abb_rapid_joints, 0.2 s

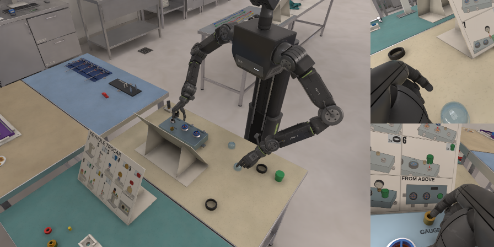R joints 4 54 -46 106 1 -35 96, 431 -224 108, 15 43 -89, 95 -33 0, 32, tips 13 8 104, 13 70 105, 5 37 62, -8 34 55, -18 33 50. L joints -16 53 -34 104 10 -17 68, 341 231 63, 2 -44 -90, -100 -6 0, 41, tips 12 -3 105, 12 -75 105, 6 -37 62, -8 -34 55, -18 -33 50. Torso joints 923. Base. Camera 1136 841 1154, -44 -63 -64, -81 59 -2
T_ROB_R: MoveAbsJ [3.6,53.6,-46.5,105.9,1.3,-35.0,96.3], vmax, fine, tool0;
T_ROB_R: g_MoveTo 32.4;
T_ROB_R: Set_thumb [13.1,8.5,104.3];
T_ROB_R: Set_index [12.6,70.0,105.4];
T_ROB_R: Set_middle [5.4,36.8,62.0];
T_ROB_R: Set_ring [-8.1,34.1,55.2];
T_ROB_R: Set_little [-18.3,32.6,49.7];
T_ROB_L: MoveAbsJ [-16.4,52.7,-34.0,103.6,10.3,-17.2,68.4], vmax, fine, tool0;
T_ROB_L: g_MoveTo 40.5;
T_ROB_L: Set_thumb [12.3,-2.9,104.6];
T_ROB_L: Set_index [12.3,-75.0,105.4];
T_ROB_L: Set_middle [5.6,-37.0,62.1];
T_ROB_L: Set_ring [-8.3,-33.6,55.3];
T_ROB_L: Set_little [-18.3,-32.8,49.6];
Set_torso [923.0];
Set_base [0.0,0.0,0.0];

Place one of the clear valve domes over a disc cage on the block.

T_ROB_R: MoveAbsJ [7.1,57.5,-49.1,103.9,7.7,-28.4,92.3], vmax, fine, tool0;
T_ROB_R: Set_thumb [13.1,8.1,104.4];
T_ROB_R: Set_index [12.6,70.6,105.4];
T_ROB_R: Set_middle [5.4,36.8,62.1];
T_ROB_R: Set_ring [-8.2,34.2,55.3];
T_ROB_R: Set_little [-18.1,32.9,49.2];
T_ROB_L: MoveAbsJ [-16.2,51.8,-34.3,102.4,10.0,-16.7,68.0], vmax, fine, tool0;
T_ROB_L: g_MoveTo 40.4;
T_ROB_L: Set_thumb [12.3,-3.0,104.6];
T_ROB_L: Set_index [12.3,-75.2,105.4];
T_ROB_L: Set_middle [5.6,-37.0,62.2];
T_ROB_L: Set_ring [-8.4,-33.6,54.6];
T_ROB_L: Set_little [-18.1,-32.8,49.6];
Set_base [0.0,-0.1,0.0];
